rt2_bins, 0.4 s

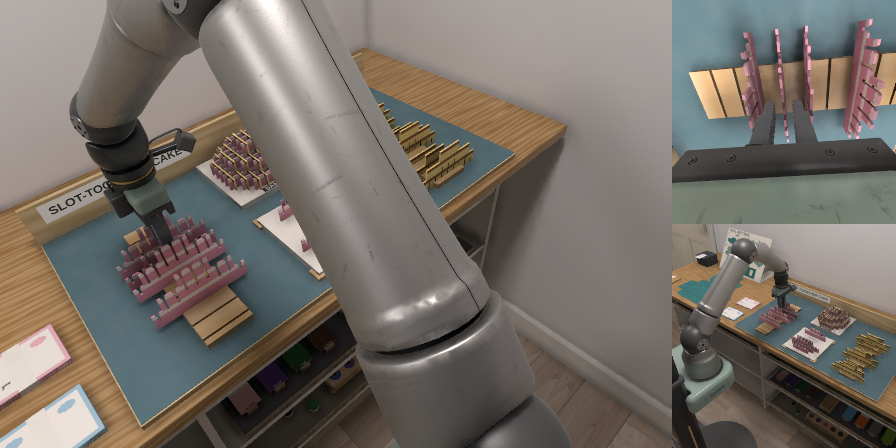R 608 47 92, 0 0 -100, -100 -2 0, 20. Base. Camera -3 138 600, 59 -42 -69, -64 -77 -8

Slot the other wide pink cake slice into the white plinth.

0 128 128 113 128 128 128 255 128 128 128
